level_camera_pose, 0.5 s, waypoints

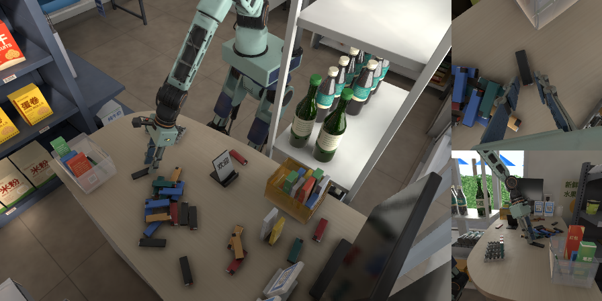R -256 829 619, -37 91 -20, -47 0 88, 33. Base. Camera 866, 0 77 63, 100 0 0
R436707405463591480453500588033 B500500500

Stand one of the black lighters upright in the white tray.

R436711405
